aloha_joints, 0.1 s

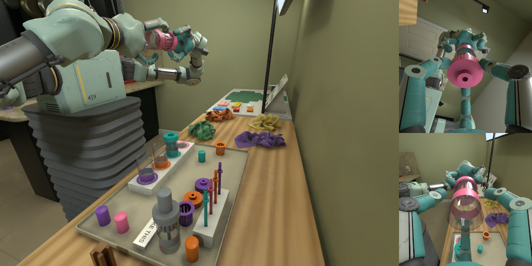R joints 78 52 -53 122 -52 39 -104, 399 -34 474, 0 100 0, 86 0 -51, 71, tips 0 -43 146, 38 22 147, -38 22 146. L joints 71 51 -42 121 -59 47 11, 400 52 474, 0 -100 0, 80 0 61, 53, tips 0 34 145, 31 -17 146, -30 -17 146. Torso joints 403. Base. Camera 739 -537 431, -35 85 -39, 93 37 -2
[1.236, 0.884, -0.733, 2.116, -1.028, 0.821, 0.186, 0.37, 0.000, 0.034, 0.145, 0.031, -0.017, 0.146, -0.030, -0.017, 0.146, 1.367, 0.913, -0.929, 2.132, -0.900, 0.676, -1.816, 0.50, 0.000, -0.043, 0.146, 0.038, 0.022, 0.147, -0.038, 0.022, 0.146, 0.403, 0.000, 0.000, 0.000]

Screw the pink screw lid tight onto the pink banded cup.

[1.237, 0.884, -0.733, 2.117, -1.028, 0.819, 0.186, 0.27, 0.000, 0.013, 0.138, 0.003, -0.001, 0.134, -0.004, -0.001, 0.134, 1.377, 0.904, -0.941, 2.137, -0.912, 0.658, -1.795, 0.51, 0.000, -0.044, 0.146, 0.038, 0.022, 0.147, -0.038, 0.022, 0.146, 0.403, 0.000, 0.000, 0.000]
